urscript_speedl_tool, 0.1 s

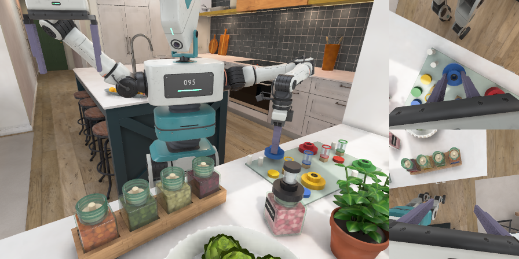R -332 91 645, 0 100 0, -97 0 -26, 128. L 322 432 832, 0 100 0, 42 1 91, 42. Base. Camera 500, 0 39 92, 100 0 0

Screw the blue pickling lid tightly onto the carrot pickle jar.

speedl(in_tool([0.000, 0.000, 0.000, 0.00, 0.00, 0.00]), a=5) # right
rq_move(0) # right
speedl(in_tool([-0.026, -0.043, -0.219, -0.07, 0.01, -0.18]), a=5) # left
rq_move(190) # left
set_base([0.000, 0.000, 0.00])
